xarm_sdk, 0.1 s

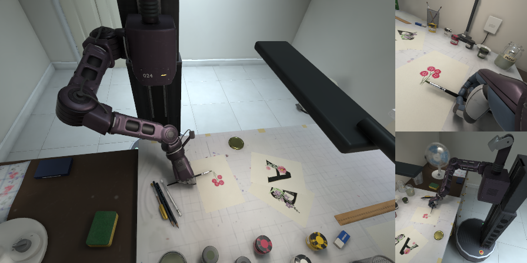R 481 104 6, -4 37 -93, 99 10 0, 0, tips 15 31 90, 16 45 92, 5 36 58, -8 33 52, -18 33 47. Camera 816 5 650, -65 18 -74, 19 98 8
arm.set_servo_cartesian([481.0, 104.3, 6.3, 180.0, -21.7, 95.8])
arm.set_gripper_position(0)
arm.move_thumb(14.8, 30.5, 90.3)
arm.move_index(15.8, 44.7, 91.8)
arm.move_middle(5.0, 36.3, 57.8)
arm.move_ring(-8.2, 33.4, 51.9)
arm.move_little(-17.6, 32.9, 46.8)

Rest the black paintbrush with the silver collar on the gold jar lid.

arm.set_servo_cartesian([481.3, 104.3, 24.6, 180.0, -21.7, 95.8])
arm.set_gripper_position(3)
arm.move_thumb(14.9, 32.8, 88.9)
arm.move_index(15.9, 42.8, 90.3)
arm.move_middle(5.0, 37.3, 56.2)
arm.move_ring(-8.2, 34.5, 50.2)
arm.move_little(-17.5, 34.0, 45.8)
